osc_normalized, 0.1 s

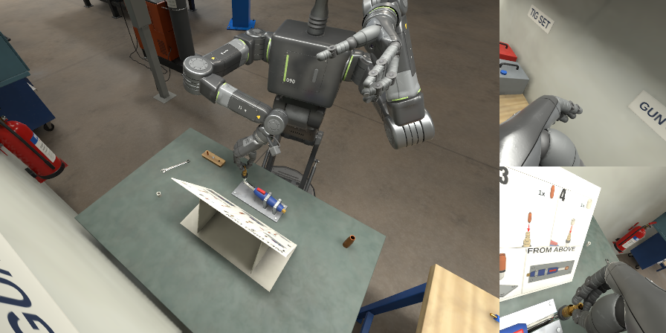R 420 -78 180, 0 1 -100, 51 -86 -1, 0, tips 14 38 124, 24 56 126, 6 49 123, -10 43 56, -22 42 51. L 489 151 660, 76 -57 -31, -61 -80 -4, 96, tips 15 12 123, 21 -106 124, 4 -106 125, -13 -107 122, -28 -104 102. Base. Camera 916 159 878, -57 -25 -79, -42 91 1

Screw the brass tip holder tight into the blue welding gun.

[0.000, 0.000, 0.000, 0.000, 0.000, 0.294, 0.94, -0.002, -0.007, 0.001, 0.001, 0.006, 0.001, 0.000, 0.006, 0.001, 0.000, 0.000, 0.000, 0.000, 0.000, 0.000, 0.000, 0.000, 0.000, 0.000, 0.000, 0.000, -1.00, 0.000, 0.000, 0.000, 0.000, 0.000, 0.000, 0.000, 0.000, 0.000, 0.000, 0.000, 0.000, 0.000, 0.000, 0.000, 0.000, 0.000, 0.000]
